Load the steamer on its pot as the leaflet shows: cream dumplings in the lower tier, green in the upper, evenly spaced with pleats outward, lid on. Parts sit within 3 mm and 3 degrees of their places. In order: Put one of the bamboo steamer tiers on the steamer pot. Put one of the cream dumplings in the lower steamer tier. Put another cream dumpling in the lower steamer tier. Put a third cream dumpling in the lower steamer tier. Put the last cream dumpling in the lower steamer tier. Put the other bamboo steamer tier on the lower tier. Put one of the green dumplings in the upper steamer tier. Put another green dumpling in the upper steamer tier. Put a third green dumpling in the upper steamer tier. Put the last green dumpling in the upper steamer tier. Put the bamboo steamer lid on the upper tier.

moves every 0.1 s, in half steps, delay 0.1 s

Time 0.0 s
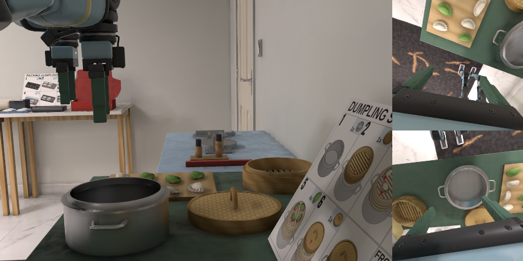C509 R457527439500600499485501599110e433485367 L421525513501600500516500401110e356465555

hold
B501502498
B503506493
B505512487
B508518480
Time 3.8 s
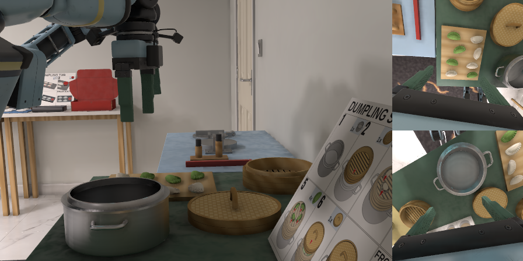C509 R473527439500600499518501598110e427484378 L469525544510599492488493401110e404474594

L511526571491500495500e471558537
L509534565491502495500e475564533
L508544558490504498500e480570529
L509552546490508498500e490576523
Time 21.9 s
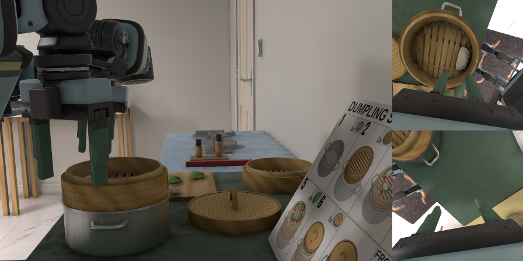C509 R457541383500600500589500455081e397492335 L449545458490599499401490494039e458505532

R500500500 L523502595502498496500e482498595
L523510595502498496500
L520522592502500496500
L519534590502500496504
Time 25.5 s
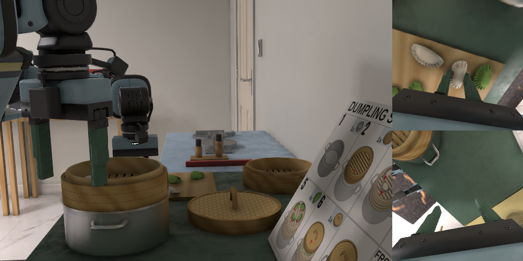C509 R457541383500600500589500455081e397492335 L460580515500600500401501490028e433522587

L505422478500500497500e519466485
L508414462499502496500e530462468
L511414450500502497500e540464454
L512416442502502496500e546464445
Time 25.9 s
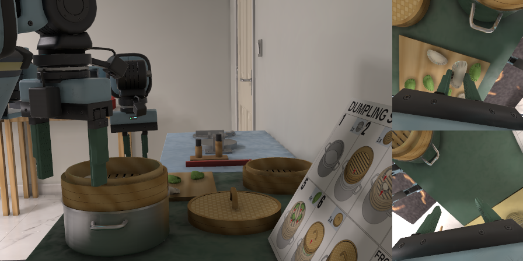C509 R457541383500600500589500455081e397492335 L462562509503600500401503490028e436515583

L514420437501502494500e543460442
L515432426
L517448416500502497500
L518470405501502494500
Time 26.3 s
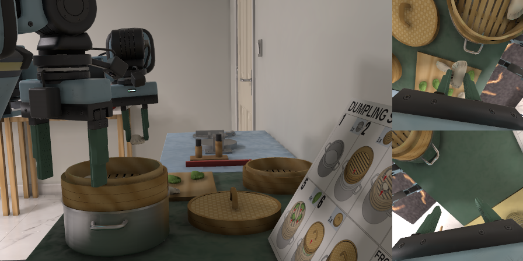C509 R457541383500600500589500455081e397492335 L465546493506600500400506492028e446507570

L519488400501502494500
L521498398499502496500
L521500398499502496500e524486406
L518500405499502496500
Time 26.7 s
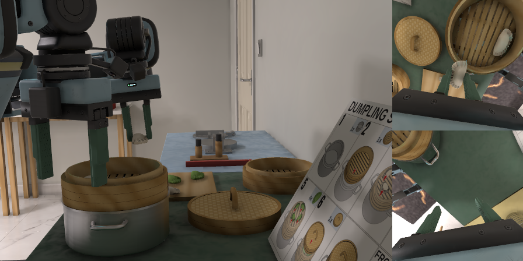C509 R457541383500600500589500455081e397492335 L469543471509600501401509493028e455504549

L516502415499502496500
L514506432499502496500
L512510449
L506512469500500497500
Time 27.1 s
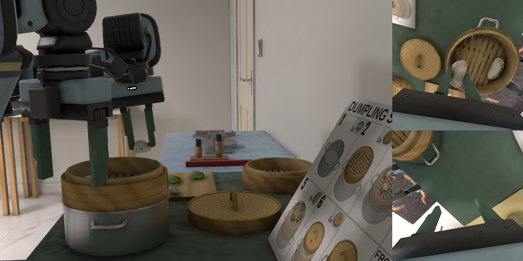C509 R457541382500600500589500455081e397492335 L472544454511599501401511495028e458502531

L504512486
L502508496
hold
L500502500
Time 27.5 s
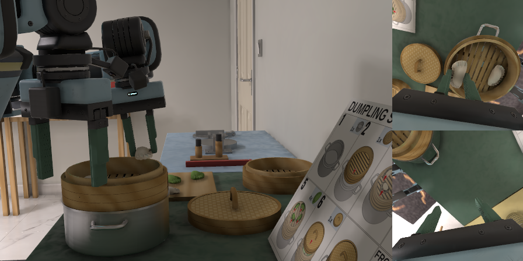C509 R457541383500600500589500455081e397492335 L473546451512599501401512494028e458503526

hold
hold
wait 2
L497514500499502498500
L494530499
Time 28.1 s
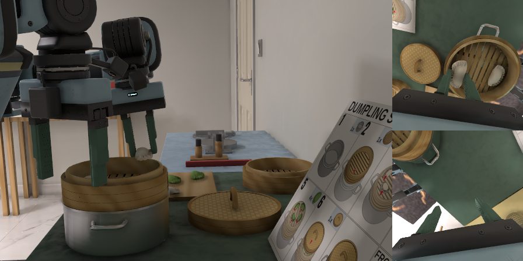C509 R457541383500600500589500455081e397492335 L473547451513599501401513495028e458503526

L496542501
L500546500
L502542499e501518504
L502532499e500508503
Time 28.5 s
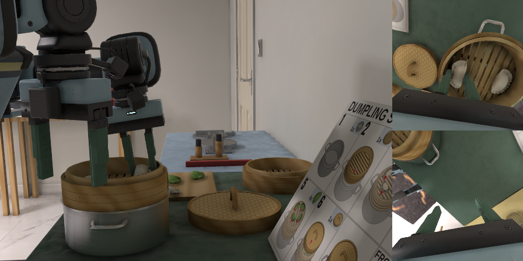C509 R457541383500600500589500455081e397492335 L473556451513599501401513495028e459508527

L500520500e500506503
L500510500498500501508
hold
hold
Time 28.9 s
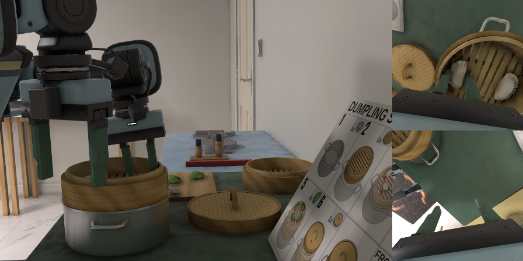C509 R457541383500600500589500455081e397492335 L473560451513599500401513495036e459510527

hold
hold
hold
L497490500
L496478501
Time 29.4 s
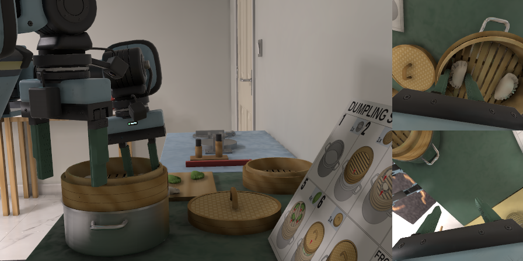C509 R457541383500600500589500455081e397492335 L473560451513599500401513495036e459510528

L492462499
L488448504
L484444528
L483448555501498502503
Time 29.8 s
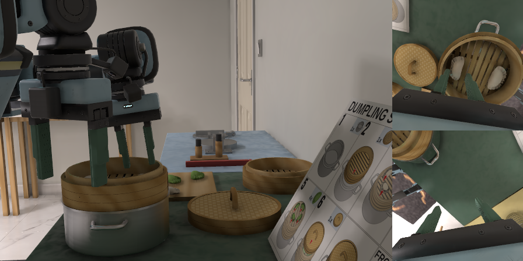C509 R457541382500600500589500455081e397492335 L471550452513599500401513495036e459506528

L479468579500496503500
L473490594501498504500e486496591
L473504600501498504500
L473508600499498506500
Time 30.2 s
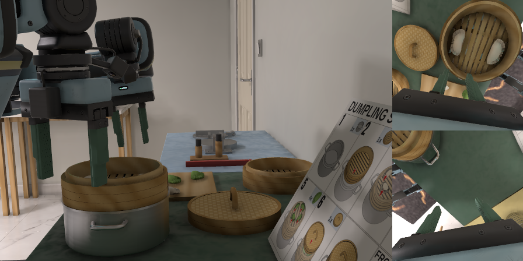C509 R457541383500600500589500455081e397492335 L465544470511599500401511494039e457503543

L474516598499498506500
L474522598501496504504
L474528595501496504500
L476532594501498504500
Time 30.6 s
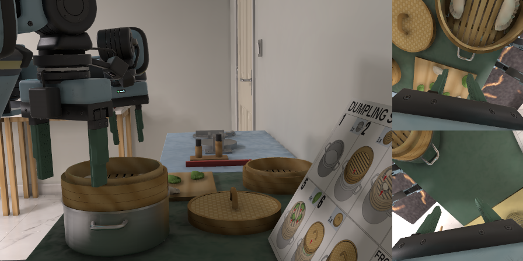C509 R457541383500600500589500455081e397492335 L460547489508600500401508491043e449507565

L476538594501498504500e437516590
L476540591501498504503
L478542590501498504500
L478544590501496504500
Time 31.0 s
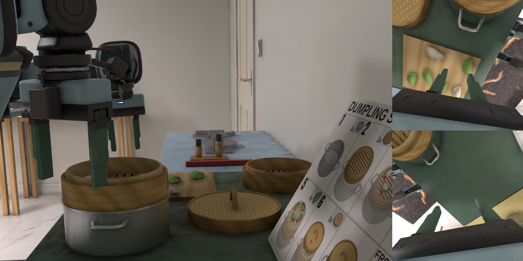C509 R457541383500600500589500455081e397492335 L454557512505600500401505490046e436511584

L478546587501496504500
L480546586
L480542580500498503500
L481538572500498503503
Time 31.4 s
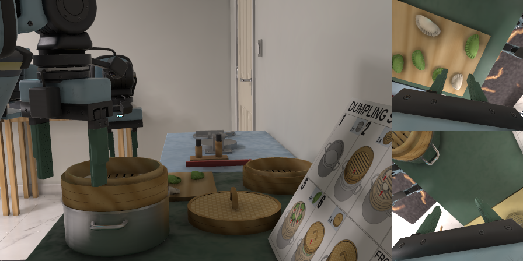C509 R457541383500600500589500455081e397492335 L450567532503600500401503487046e416515599

L485532558500498503500
L489524547
L494516531501500502500
L497508515
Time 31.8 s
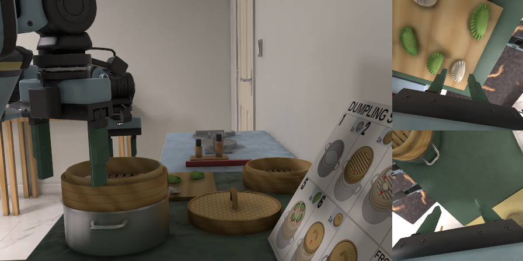C509 R457541383500600500589500455081e397492335 L446573544501600500401501486049e401514606

L499504506
L500502503500498500500
hold
hold
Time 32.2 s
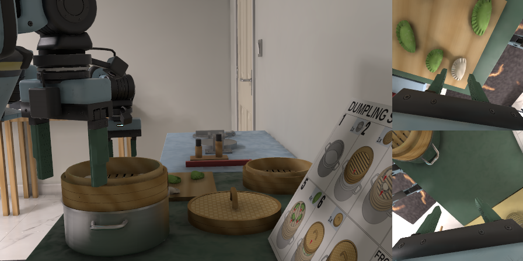C509 R457541383500600500589500455081e397492335 L446574545501600500401501486049e399514606

L500500500
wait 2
L498512501500500500496
L496526501498498501500
L496534501
L498536501
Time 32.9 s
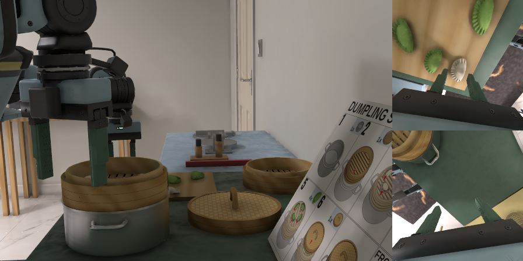C509 R457541383500600500589500455081e397492335 L446577545500600500401500485045e399514607

L500528500
L499516498500500500484
hold
hold
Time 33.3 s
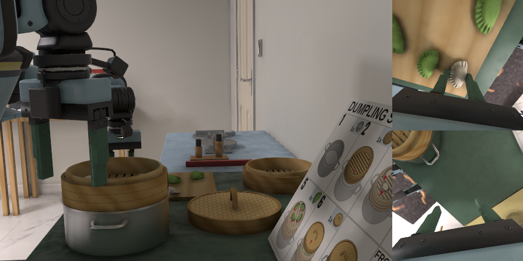C509 R457541383500600500589500455081e397492335 L445583545500600500401500485031e400515606

hold
hold
hold
L501496502
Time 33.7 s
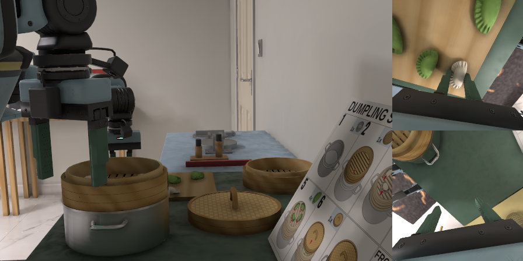C509 R457541383500600500589500455081e397492335 L445583545500600499401500485029e400515606

L501478502
L500458497502502499500
L502440483502514499500
L505432465499526498500
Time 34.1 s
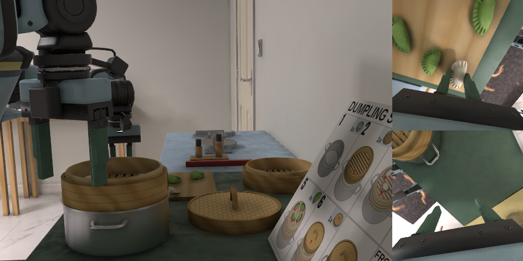C509 R457541383500600500589500455081e397492335 L445577545501600500401501487029e399515606

L509436444497534500500
L509444428499538498500e576494470
L510448420499538498500
L511448419499538498500
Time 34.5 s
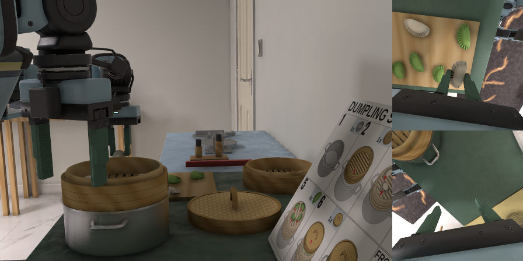C509 R457541383500600500589500455081e397492335 L447563531502600498401502513029e410514602

L511450419499538498500
L511450419497538497500
L511450419496538498500
L512452416496536498500e568474432
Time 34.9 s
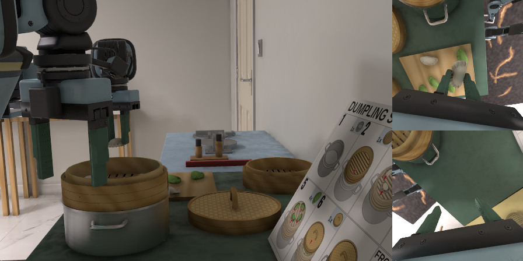C509 R457541383500600500589500455081e397492335 L449553515503600497408504538029e429511591

L512462413497536497500e564472427
L512474410497538497500
L511484406497538497500
L513492405497538497500
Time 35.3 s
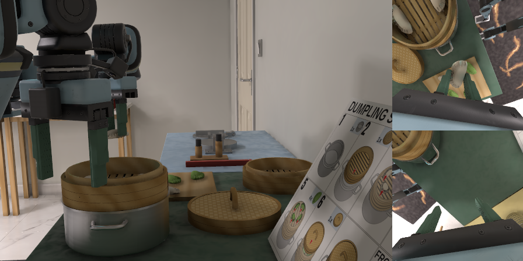C509 R457541383500600500589500455081e397492335 L452544494503600494425506566029e443506574

L513498405496538498500
L510500404496538498500e536498414
L512500403497538497500e530494414
L512500403497538497500e525496410
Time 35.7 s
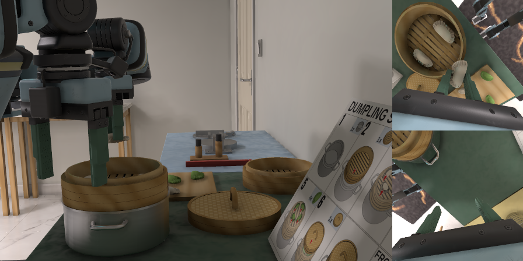C509 R457541383500600500589500455081e397492335 L455543475502600492444508583029e454506555

L513500405497538497500e519500412
L511500406497536497500e513500415
L509500410497534497500e507498417
L510502417497532497500e502498423
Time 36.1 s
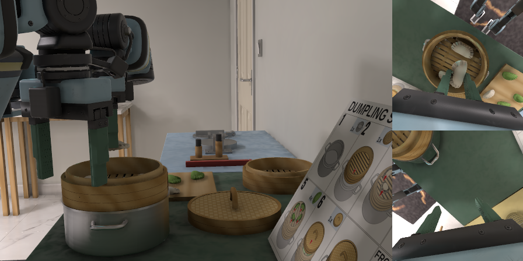C509 R457541383500600500589500455081e397492335 L457543451501599490474510596029e458505534

L510508433496528498500
L507512448497522500500
L504512471499514498500
L503510487499508498500
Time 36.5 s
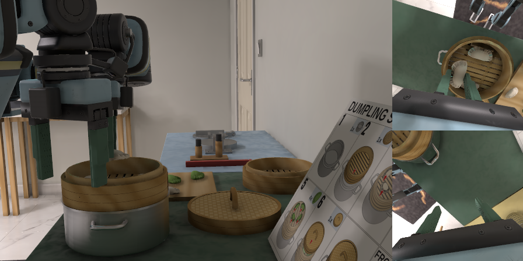C509 R457541383500600500589500455081e397492335 L459545437500599489493511599029e458506520

L502506496
L500504500
L500502500
hold
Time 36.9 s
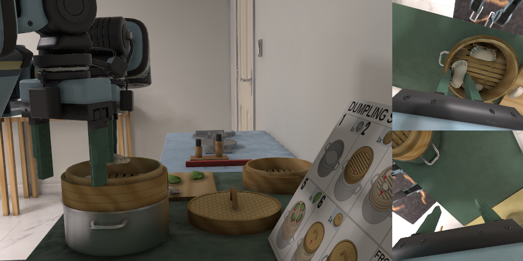C509 R457541383500600500589500455081e397492335 L459546437500599488495512599029e458507519

hold
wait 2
L498516501499500498500
L498532501
L500544500499498498500
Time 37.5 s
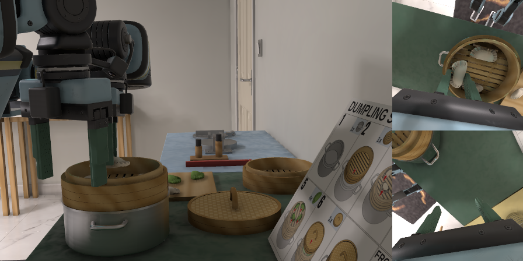C509 R457541383500600500589500455081e397492335 L459549437501599488495512599029e458507519

L500546500
L499542498
L500532497
L500520497
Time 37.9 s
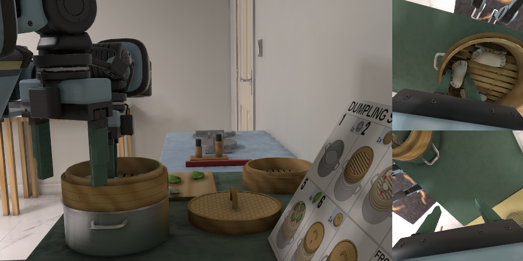C509 R457541383500600500589500455081e397492335 L459558436502599487494513599029e459513520

L500510500500500500507
hold
hold
hold
